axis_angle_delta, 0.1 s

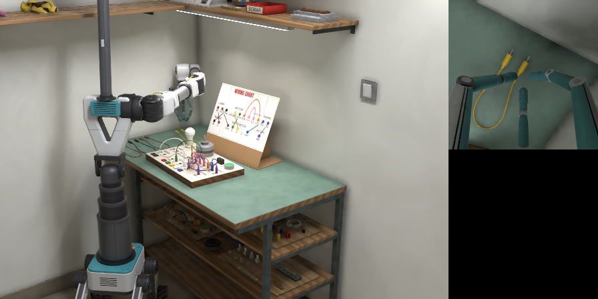R 746 -234 898, 0 0 -100, 61 -80 0, 23, tips 0 -18 200, 15 9 199, -15 9 199. Base. Camera -2608 -814 1935, 94 9 -34, 10 -99 0

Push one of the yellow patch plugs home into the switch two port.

position: 0.0 0.0 -0.8; rotation: 0.23 -0.97 0.00 0.4; gripper: 2.3; thumb: 0.0 0.0 0.0; index: -0.1 0.0 0.0; middle: 0.1 0.0 0.0
base: 0.0 0.0 0.0
